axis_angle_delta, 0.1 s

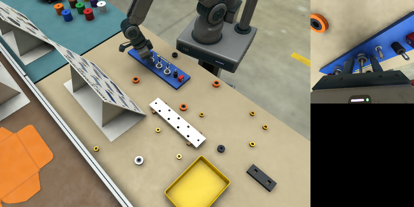R 368 -163 35, -25 25 -94, -69 -72 -1, 47. Base. Camera 1035 323 883, -45 -32 -83, -53 85 -4

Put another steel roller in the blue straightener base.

position: 0.0 0.0 0.0; rotation: -0.91 -0.41 0.06 0.5; gripper: 4.5
base: 0.0 0.0 0.0
